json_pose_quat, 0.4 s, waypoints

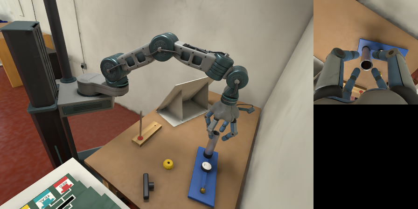R 528 -495 909, 0 -1 -100, -97 -22 0, 56, tips 0 -38 157, 37 0 157, 0 38 157, -37 0 158. Base. Camera 34 -854 1372, 38 75 -54, 91 -41 8
{"arm": {"position": [0.528, -0.495, 0.909], "rotation": [0.002, 0.782, -0.623, 0.004], "gripper": 0.056, "thumb": [0.000, -0.038, 0.157], "index": [0.037, 0.000, 0.157], "middle": [0.000, 0.038, 0.157], "ring": [-0.037, 0.000, 0.158]}, "base": [0.000, 0.000, 0.000]}

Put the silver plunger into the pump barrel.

{"arm": {"position": [0.526, -0.495, 0.938], "rotation": [0.002, 0.786, -0.618, 0.007], "gripper": 0.057, "index": [0.038, 0.000, 0.157], "ring": [-0.038, 0.000, 0.158]}}
